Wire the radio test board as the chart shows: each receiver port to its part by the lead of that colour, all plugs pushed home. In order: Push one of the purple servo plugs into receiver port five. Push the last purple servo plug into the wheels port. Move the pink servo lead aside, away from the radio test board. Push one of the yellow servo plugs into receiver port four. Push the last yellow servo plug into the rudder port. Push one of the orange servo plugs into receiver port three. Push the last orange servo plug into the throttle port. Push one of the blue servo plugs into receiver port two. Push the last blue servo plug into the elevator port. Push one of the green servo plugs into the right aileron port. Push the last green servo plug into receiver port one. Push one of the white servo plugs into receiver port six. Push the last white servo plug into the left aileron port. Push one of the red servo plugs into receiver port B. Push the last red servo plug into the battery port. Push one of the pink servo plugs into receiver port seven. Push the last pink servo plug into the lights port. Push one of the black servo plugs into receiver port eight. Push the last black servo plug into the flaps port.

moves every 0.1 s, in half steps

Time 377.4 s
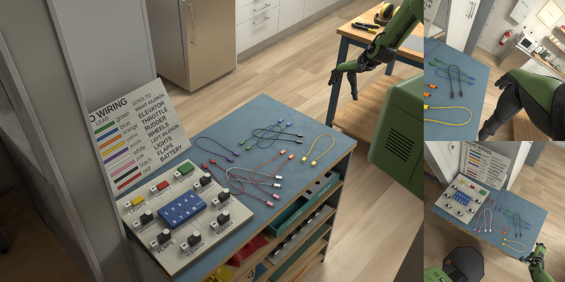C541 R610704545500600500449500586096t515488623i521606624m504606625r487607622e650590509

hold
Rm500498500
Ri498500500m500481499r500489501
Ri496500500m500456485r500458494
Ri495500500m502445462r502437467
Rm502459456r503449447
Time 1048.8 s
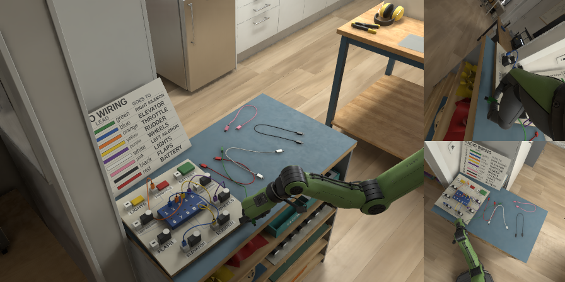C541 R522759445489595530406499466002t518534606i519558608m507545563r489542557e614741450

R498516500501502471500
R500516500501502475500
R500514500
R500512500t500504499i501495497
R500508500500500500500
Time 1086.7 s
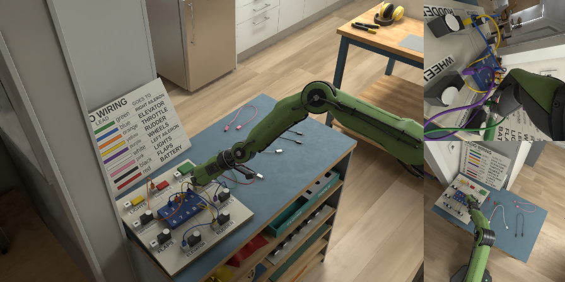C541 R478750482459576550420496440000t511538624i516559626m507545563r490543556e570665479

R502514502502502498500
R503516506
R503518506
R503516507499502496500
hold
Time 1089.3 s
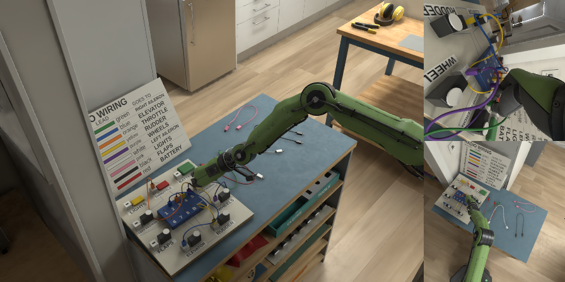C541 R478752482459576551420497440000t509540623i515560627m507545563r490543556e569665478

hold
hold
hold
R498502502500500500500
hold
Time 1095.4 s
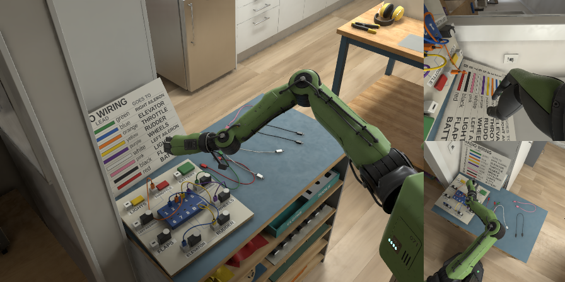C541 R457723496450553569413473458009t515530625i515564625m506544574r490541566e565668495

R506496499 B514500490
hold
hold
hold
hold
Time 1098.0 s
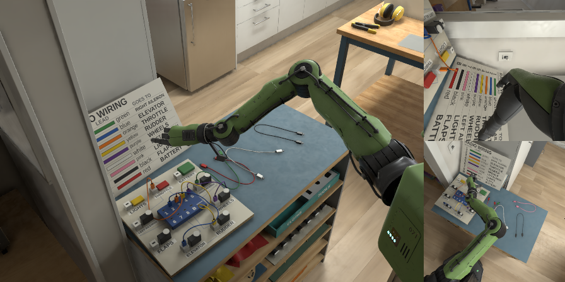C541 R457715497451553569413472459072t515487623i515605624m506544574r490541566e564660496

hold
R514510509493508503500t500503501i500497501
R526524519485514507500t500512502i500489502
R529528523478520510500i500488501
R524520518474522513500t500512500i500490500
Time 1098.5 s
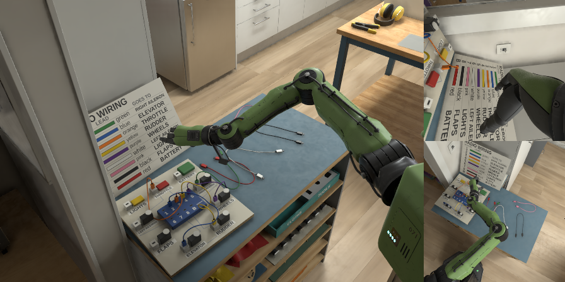C541 R461719500454557568411465470057t515497625i515595627m506544574r490541566e568669499

R519514513474522515500t500508497i500495498e527568513
R516514511474524515500t500509491i500492489e528580509
R516514511474524515500t501512483i501488483e523578504
R516512511474524513500t500510485i501490484e512564500
R514510509476526513500t500511490i501491491e509554496
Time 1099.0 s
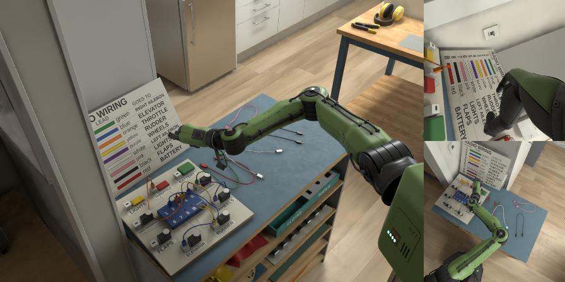C541 R466723503461568562414449501030t516515608i516577609m506544574r490541566e574686501

R514510509476526513500t501511497i501490498
R514512509476528513500t501510499i501488500
R514510511478528510500t501509499i500495500
R514512511478528510500i501495500
R514510511478528510500t501504500
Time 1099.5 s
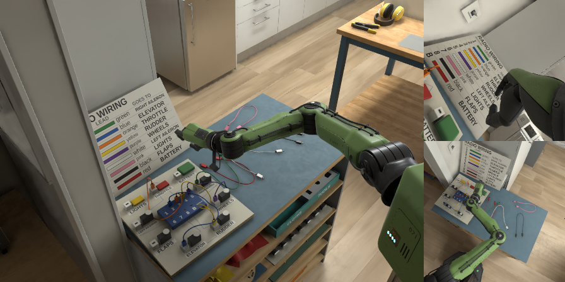C541 R469727505467576556423444530012t517528606i517567608m506544574r490541566e574699498

R516510509479530508500t500494500i501496499r500500499
R516510509479530508500t500501498i501491496m500500498r500500498
R514512511479530508500t500501500i500499500m500500501r500499500
R514512511479532506500t500506498i500496498m500500499r500500499
R514512511481532506500t500501501i499504502m500500501r500500501
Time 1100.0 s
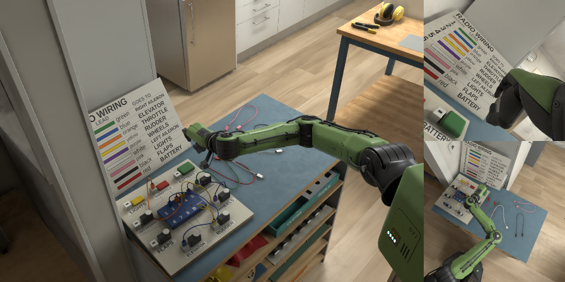C541 R474731508476585548441448562006t517531605i518560606m506544573r490540565e571709493

R514512511480532504500t500500501
R516512511480532504500
R516512511480532502500
R516512511482532501500
R514512511482532500500
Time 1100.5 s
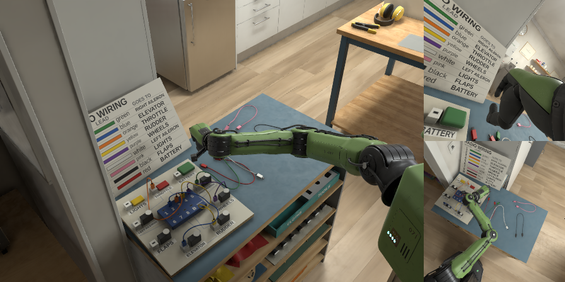C541 R478735510486592538464460584009t517530607i518563608m506544574r490540566e566715488

R516512511482534500500
R516512511482534500500
R516512511483532497500
R516514511481532496500
R516514511481534496500
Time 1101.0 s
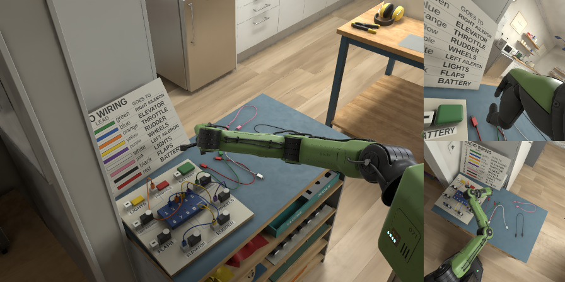C541 R482738513498597524490476597009t517530607i518563608m506544574r490540566e558717482

R516514511483534495500
R516514511483532495500
R516514511483532495500
R514514511483534495500
R513516514483534497500
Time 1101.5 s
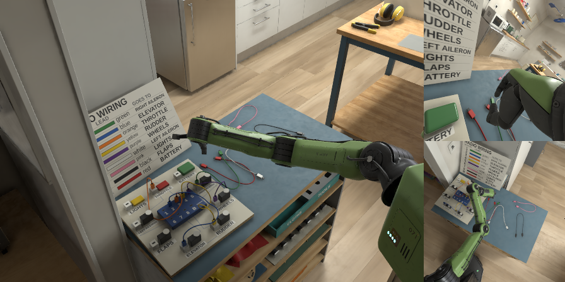C541 R486742515506600507519492598009t517530607i518563608m506544574r490540566e551715477

R513516516483534497500
R513516514485534499500
R513516514486534501500
R513516514488536502500
R514516511490536502500
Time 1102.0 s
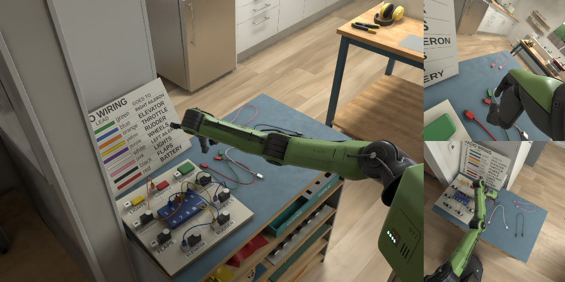C541 R489746518506600493545503589009t517530607i518563608m506544574r490540566e544710474

R514514509493536503500
R516514509494536503500
R516512509498538502500
R518512507501538504500e489482498
R515510505503538504500
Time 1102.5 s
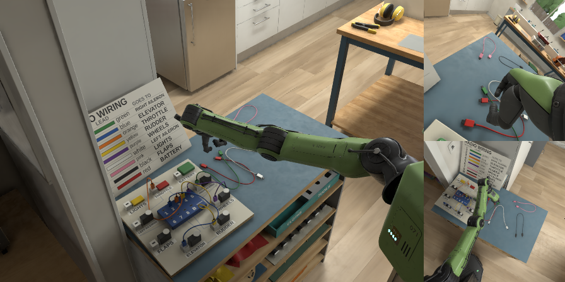C541 R493750520499599489574508567009t517530607i518563608m506544574r490540566e540703473

R517512505505536503500
R516508509509536504500
R516512509511536504500
R514512508513532504500
R507508505509520502500
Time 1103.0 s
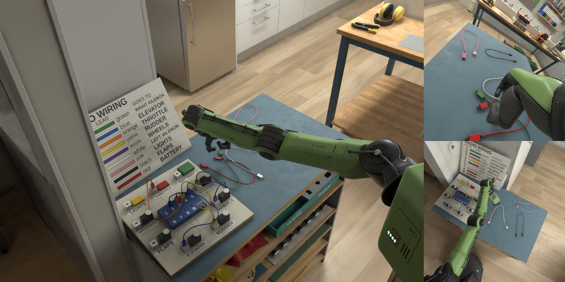C541 R496753522494600497590507544009t517530607i518563608m506544574r490540566e539702473

R502504502504508501500
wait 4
R500500498
hold
R500500498
hold
hold
R505508507509512502500
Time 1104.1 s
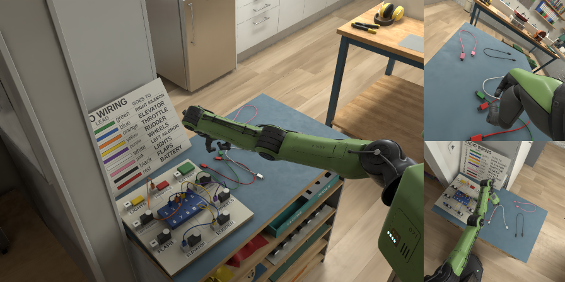C541 R496753522493600499591507541009t517530607i518563608m506544574r490540566e539702473

R511518514517524505500
R516524519524526506500
R514524520523520504500
R509516513517512503500
hold
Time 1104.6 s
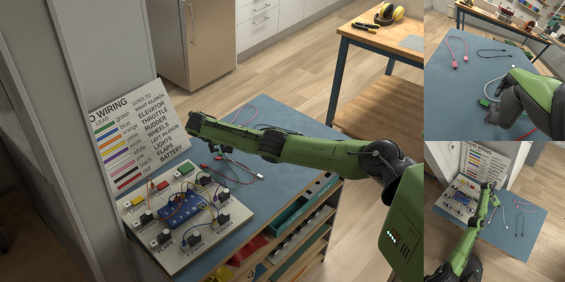C541 R499759527491598517597504525009t517530607i518563608m506544574r490540566e541706473

R500500500
hold
R500500502500498500500
R498508511502494502500
R496516519505488503500
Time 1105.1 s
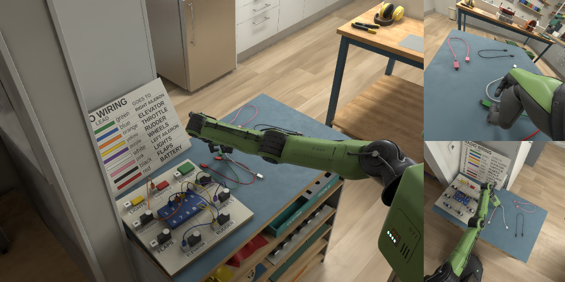C541 R499760529490598518596505528009t517530607i518563608m506544574r490540566e541706473

R494522522507486505500
R494524522507488505500
R496522513505492503500
R499520504500496502500
R500518500
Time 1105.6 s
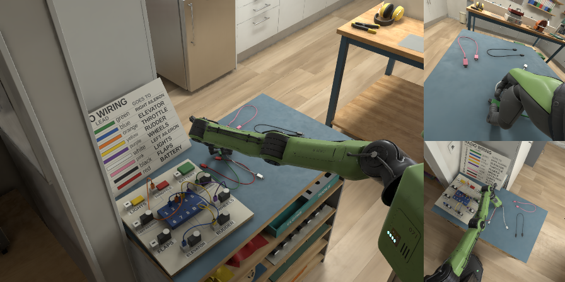C541 R498765532486597521593506535009t517530607i518563608m506544574r490540566e542708473

R500514498500500502500
hold
R500502500
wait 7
R500502500t500505500i500495500
hold
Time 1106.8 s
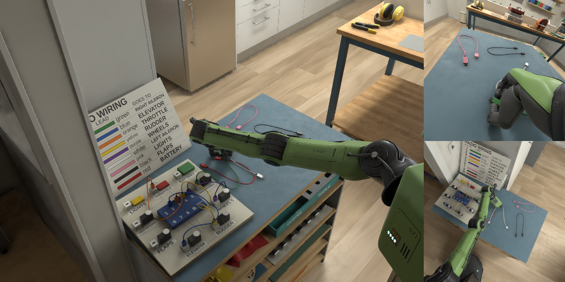C541 R498767532485597521593507535007t517531607i518563608m506544574r490540566e542709473

Ri501495500
Rt500502500i501495500
Rt500499499i500498499
Rt501502498i501496498m500500497r500500497
Rt501504497i501495497
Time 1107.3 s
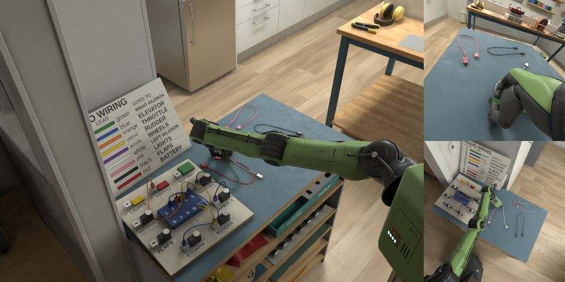C541 R498767532485597521593507535003t517533606i518559608m506544573r490540565e542709473

Rm500500497r500500497
Rm500500497r500500497
Rt500503499m500500497
R500498500m500500497r500500497
R500492500m500500497r500500497
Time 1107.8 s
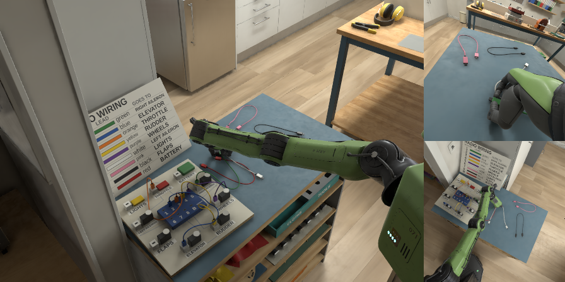C541 R498767532485597521593507535002t518534606i519558608m506544568r490540561e542709473

R500484500
R500474500500500498500m500500497r500501498
R500466500
R502462500500502498500
R500470500m500501499r500501499
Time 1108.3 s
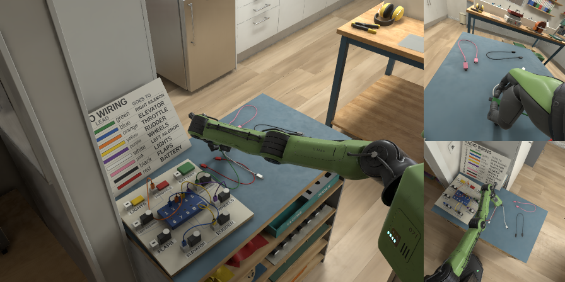C541 R497761532486597521594506535002t518534606i519558607m506544565r490541558e543707474

R500484500
hold
hold
hold
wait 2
R500496498
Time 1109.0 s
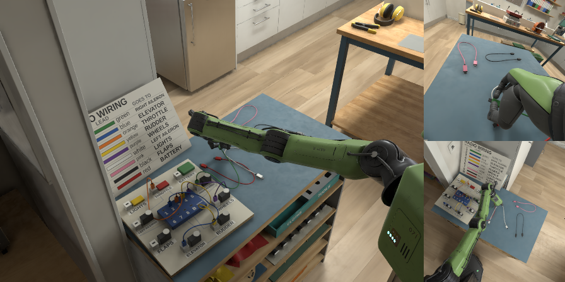C541 R498758532487597521594506534002t518534606i519558607m506545564r490542557e543707475

R500482498e502486500
R500466500e502470502
R502450500e502460502
R502452500e502460502
R500458500e502462500
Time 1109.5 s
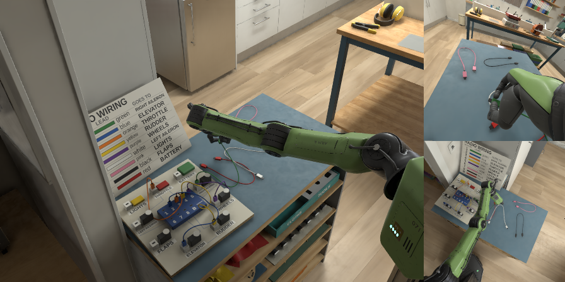C541 R498749532487597521594505534002t518534606i519558607m506545564r490542557e543700475

R500466500e500464500
R500466500e500464500
R502468498e500464498
R502480498e499470496
hold
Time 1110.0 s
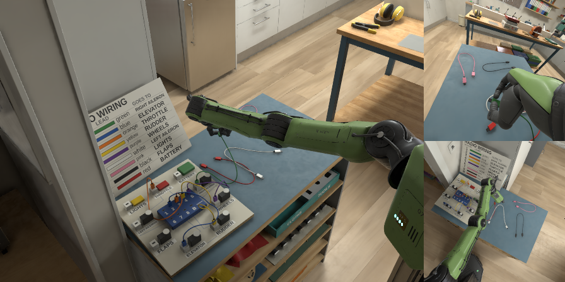C541 R498741532487597521594505534002t518534606i519558607m506545564r490542557e543691475

hold
hold
Rt500505498i500496499
R500498500502500500500
R500492500512496500500
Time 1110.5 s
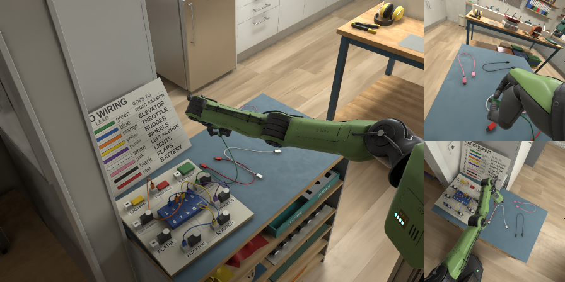C541 R498742532487597521594505534002t518534606i518558608m506545564r490542557e543691475

R502488498524490497500
R503484493531484500500
R504484491533482502500
R506480491534480506500
R506480491532478506500
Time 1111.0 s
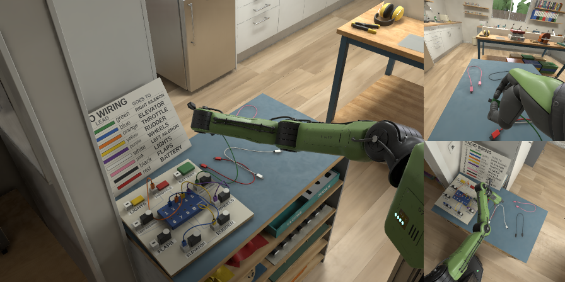C541 R498737532482588543588496547002t517534606i518558608m506545564r490542557e555701479

R506478491530478508500
R506478489528478509500
R506474489528476509500
R506470487526474509500
R507468484526472509500
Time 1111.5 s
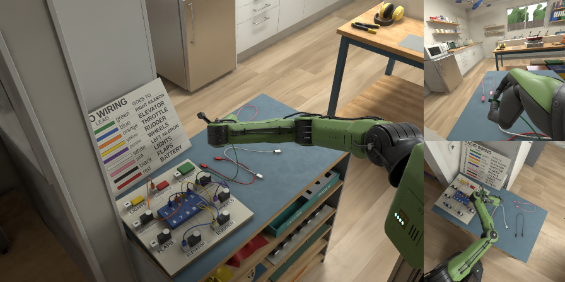C541 R499731530466574558579489561002t517534606i518558608m506545564r490542557e569701488

R508466480526472507500
R512466475525472501500
R510464469524470497500
R513468463523470491500
R514472459520470488500
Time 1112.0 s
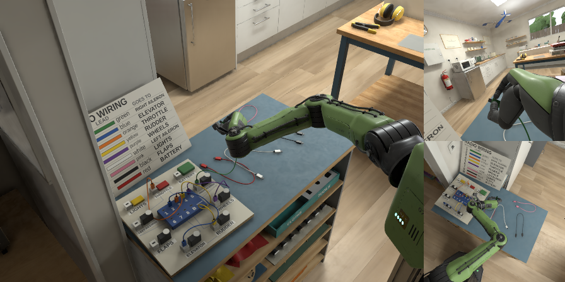C541 R501721523448559561559473576002t517534606i518558608m506545564r490542557e579689497

R516476454519472484500
R517482450519472482500
R516490446515470481500
R515498440512470479500
R518508433508470480500
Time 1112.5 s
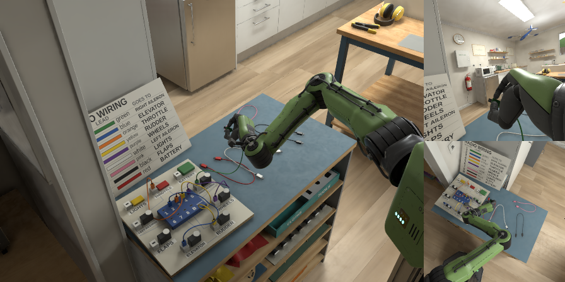C541 R505718511441558556534455582002t517534606i518558608m506545564r490542557e579674502

R521518429504468479500
R528524425498470478500
R535530426495472474500
R536532432495472473500
R533534441496472470500
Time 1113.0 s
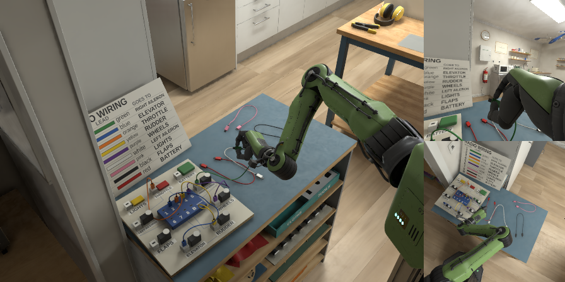C541 R513724490442571539498451587002t517534606i518558608m506545564r490542557e576667502

R525532448496474470500
R519530453499474472500
R514530459501472473500
R513528461503472473500
R509526464503472471500
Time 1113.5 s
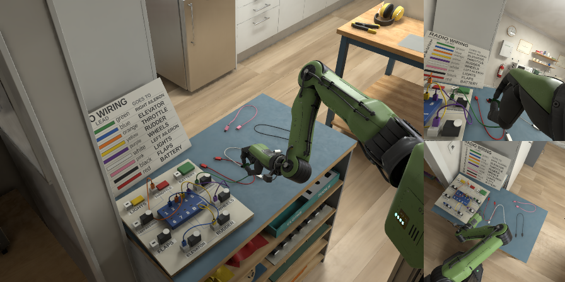C541 R518733478453584526466455583002t517534606i518558608m506545564r490542557e573664501

R510524467505472473500
R508524470505472475500
R506524470507472474500
R504522471507472474500
R505522473508470476500
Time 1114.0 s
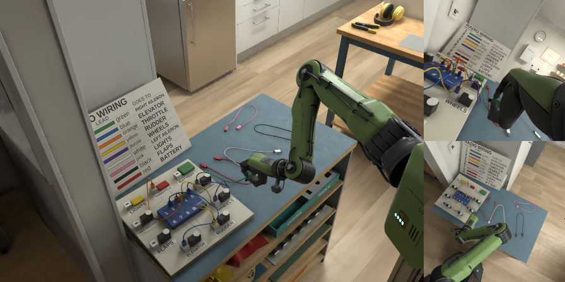C541 R521739470469592522437463568002t517534606i518558608m506545564r490542557e572663501

R505520473508470476500
R507520472508468476500e496494499
R507520472506470478500e496496499
R507518472506468480500e494496499
R506520470506468480500e522518508
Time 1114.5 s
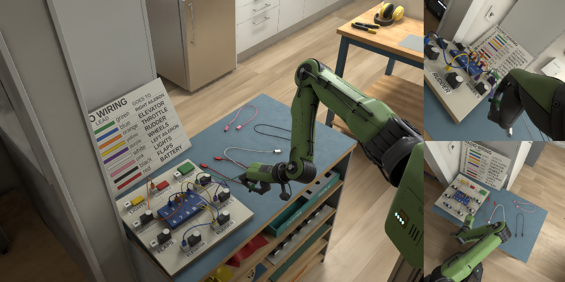C541 R522744464482596521415474545002t517534606i518558608m506545564r490542557e570662500

R506520470504466481500e552544514
R504520471505464483500e541536510
R503520471503464485500e493494497
R501522471503464485500
R498524468501464485500
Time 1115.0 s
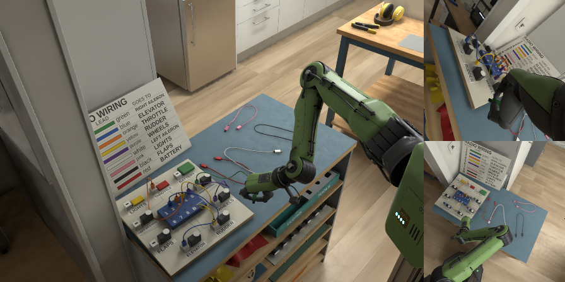C541 R524749456490597521402487515002t517534606i518558608m506545564r490542557e574665501

R502524467497464486500
R502524469496464489500
R502518477495474493500
hold
hold
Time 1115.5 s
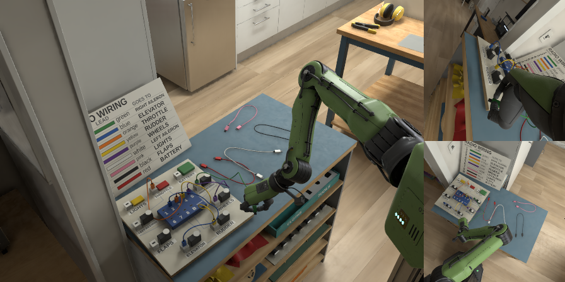C541 R524754450493598517401495491002t517534606i518558608m506545564r490542557e573664501

R500500498500500500500
hold
R500506490496490499500
R500518478491476498500
R500524469487468498500
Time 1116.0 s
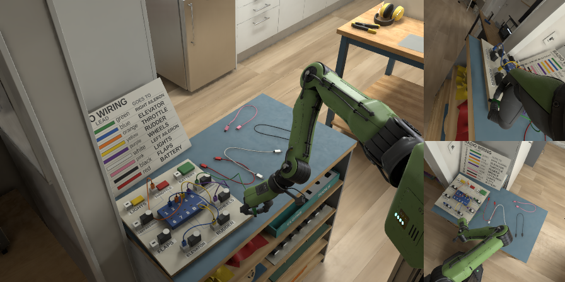C541 R524756448493599514401495484002t517534606i518558608m506545564r490542557e576667502

R500522469486468501500
R500516478488478502500t501503498i501495497
hold
hold
hold
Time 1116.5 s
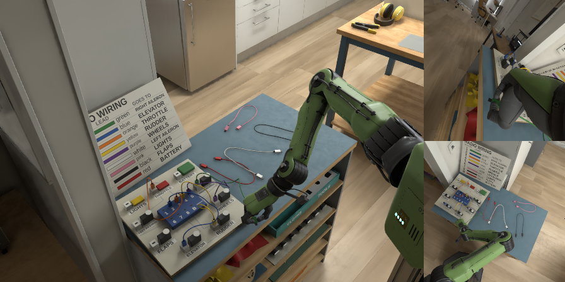C541 R524759443491599505405493469002t518534606i518558608m506545564r490542557e583673503

hold
hold
R498508502503492504500
R499516504503486507500
R499520506503486507500
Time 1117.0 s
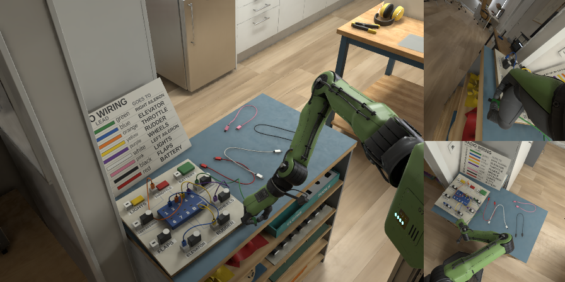C541 R524760443489599506407492465002t518534606i518558608m506545564r490542557e587676503

R501518504501490506500
R498516502501494504500
R498514500499498504500
hold
hold
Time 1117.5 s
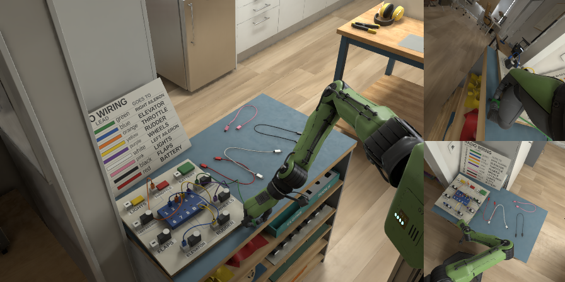C541 R523765444484599505409488460002t518534606i518557608m506545564r490542557e593683502

hold
Rt500502499i501498499
Rt500501500i500499500
Rt500498500i500502500
Rt500496501i499503500
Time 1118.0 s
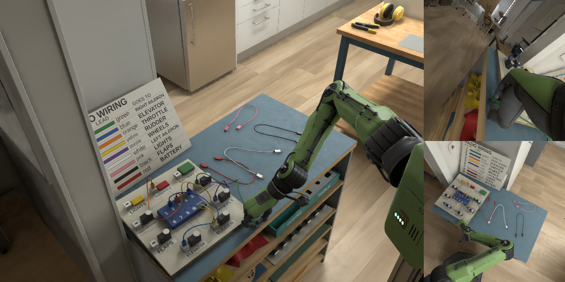C541 R523765444484599505409488460003t518534607i519558608m506545564r490542557e593683502

R502500500500498500500t500495501i499506500
Rt500497500i499506500m500499505r500499504
R500500500m500499507r500498506
Rm500499507r500498506
R500494500502502500500t499500500m500500505r500499505
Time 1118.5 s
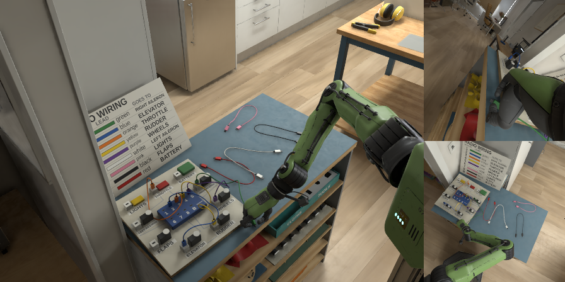C541 R523765444484599505410488459010t518529607i517565608m506543570r490540562e593683502

R500486500504502497500m500500504
R500474500507504495500r500500502
R498464500513508493500
R500460498516510497500r500500501
R499464496513508504500
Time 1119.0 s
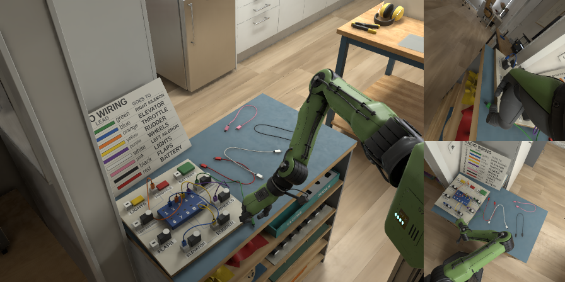C541 R523759445488598512408493462010t517529607i517565608m506543574r490540565e581672503

R502476498509506506500
R502488500
hold
hold
hold
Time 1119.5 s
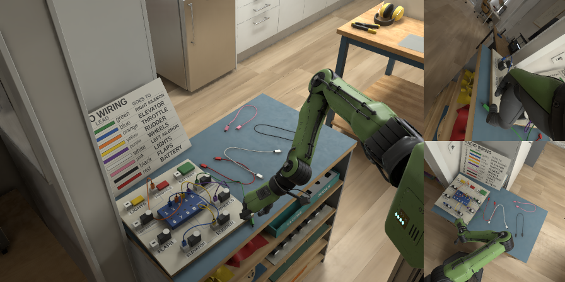C541 R523755445486597518407493465010t517529607i517565608m506543574r490540566e582673503

hold
hold
hold
hold
hold
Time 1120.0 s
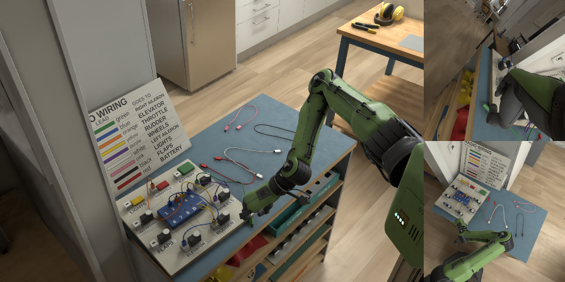C541 R523755445486597518407493465010t517529607i517565608m506543574r490540566e582673503

hold
hold
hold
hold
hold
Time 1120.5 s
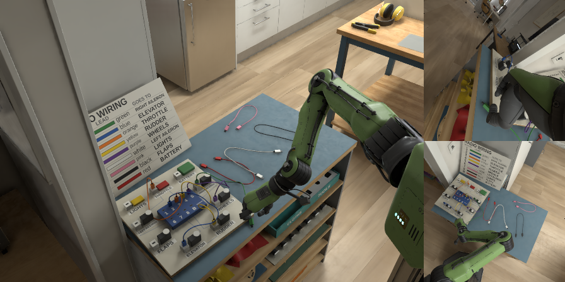C541 R523755444486597518407493465010t517529607i517565608m506543574r490540566e582673503

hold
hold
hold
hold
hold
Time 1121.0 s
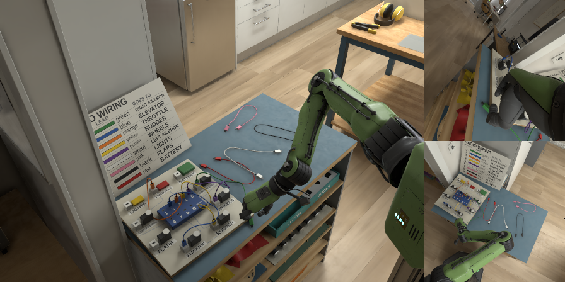C541 R523755444486597518407493465010t517529607i517565608m506543574r490540566e582673503

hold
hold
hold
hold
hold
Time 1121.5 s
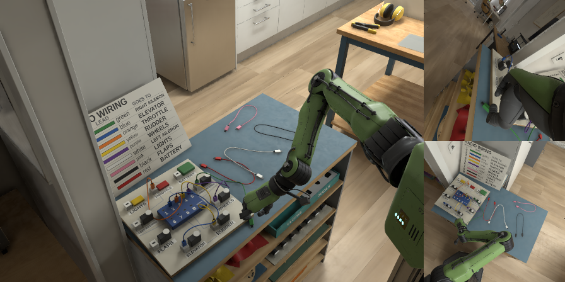C541 R523755444486597518407493465010t517529607i517565608m506543574r490540566e582673503

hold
R495514505493500495500
R490530510486498492500
R488538512480496490500
R490538512478496492500
